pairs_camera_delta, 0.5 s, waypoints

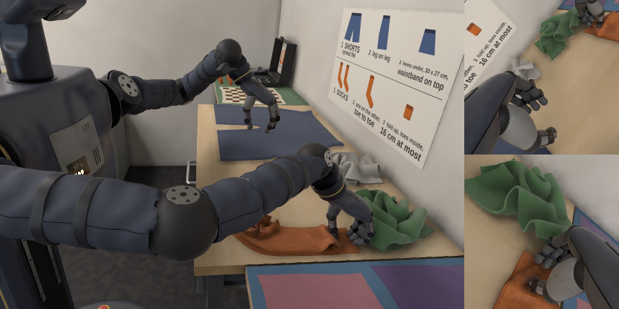R 255 181 703, -3 89 45, 100 1 6, 21, tips 15 29 124, 21 65 126, 4 65 125, -13 67 122, -28 68 109. L 78 -80 885, -4 89 45, -96 -16 24, 35, tips 15 -22 124, 21 -72 125, 4 -72 125, -12 -72 122, -28 -74 110. Base. Camera 624, 4 -89 -45

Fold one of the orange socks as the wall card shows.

R: position x=-5 y=+2 z=+0 rotation rx=-0.1 ry=+0.0 rz=+0.1 grip=-16 thumb thumb_x=+0 thumb_y=+7 thumb_z=+1 index index_x=+0 index_y=-10 index_z=+0 middle middle_x=+0 middle_y=-9 middle_z=+0 ring ring_x=+0 ring_y=-11 ring_z=+0 little little_x=+0 little_y=-9 little_z=+0 | L: position x=+1 y=+0 z=+0 grip=+1 thumb thumb_x=+0 thumb_y=+0 thumb_z=+0 index index_x=+0 index_y=-1 index_z=+0 middle middle_x=+0 middle_y=+0 middle_z=+0 ring ring_x=+0 ring_y=+0 ring_z=-1 little little_x=+0 little_y=+1 little_z=+0 | base forward=+0 left=+0 turn_left=+0.0
